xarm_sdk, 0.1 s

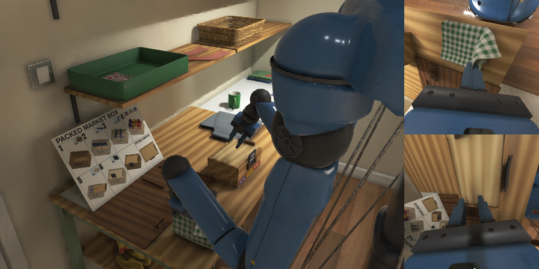R 463 -363 171, 40 0 -91, -91 0 -40, 30. L 420 27 117, 0 -31 -95, 0 95 -31, 2. Base. Camera 3 654 815, 45 -75 -48, -86 -52 0
right.set_servo_cartesian([463.0, -363.3, 170.8, -156.2, 0.1, -89.6])
right.set_gripper_position(270)
left.set_servo_cartesian([419.8, 26.6, 116.9, -161.8, 0.1, -179.8])
left.set_gripper_position(22)
base.move(0.0, 0.0, 0.0)

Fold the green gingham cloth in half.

right.set_servo_cartesian([463.0, -363.2, 170.9, -156.3, 0.2, -89.6])
left.set_servo_cartesian([420.6, 21.2, 116.2, -163.8, 0.1, -179.8])
left.set_gripper_position(14)
base.move(0.0, 0.1, 0.0)
